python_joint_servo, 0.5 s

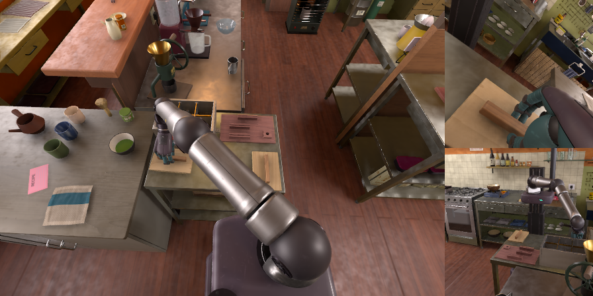R joints -42 87 -17 34 -139 -92 31, 467 389 28, -1 0 -100, -100 9 1, 21, tips 15 28 124, 23 64 126, 6 65 125, -10 40 66, -22 39 60. Torso joints 836. Camera 12 157 849, 53 0 -85, 1 -100 0
arm.servo_j([-0.732, 1.525, -0.298, 0.591, -2.427, -1.600, 0.542])
arm.gripper.move(0.021)
arm.move_thumb(0.015, 0.028, 0.124)
arm.move_index(0.023, 0.064, 0.126)
arm.move_middle(0.006, 0.065, 0.125)
arm.move_ring(-0.010, 0.040, 0.066)
arm.move_little(-0.022, 0.039, 0.060)
torso.move(0.836)

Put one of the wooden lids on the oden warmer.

arm.servo_j([-0.731, 1.526, -0.298, 0.588, -2.427, -1.601, 0.543])
arm.gripper.move(0.000)
arm.move_thumb(0.015, 0.032, 0.124)
arm.move_index(0.024, 0.058, 0.125)
arm.move_middle(0.006, 0.058, 0.125)
arm.move_little(-0.021, 0.039, 0.060)
